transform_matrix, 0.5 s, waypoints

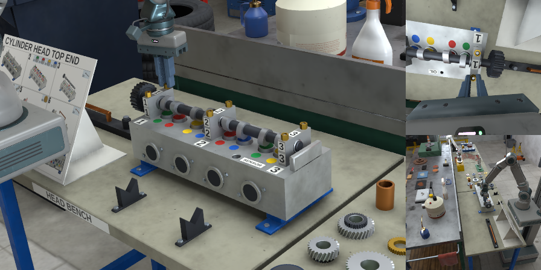R 435 -160 188, 0 0 -100, -23 97 0, 12. Base. Camera -470 -1262 712, 61 67 -43, 71 -70 -9
matrix: -0.972 -0.234 0.004 0.435 -0.234 0.972 0.002 -0.160 -0.004 0.001 -1.000 0.188; gripper: 0.012
base: 0.000 0.000 0.000

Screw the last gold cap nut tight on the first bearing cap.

matrix: -0.625 0.780 0.001 0.434 0.780 0.625 -0.003 -0.161 -0.002 -0.001 -1.000 0.189; gripper: 0.007
base: 0.000 0.000 -0.001
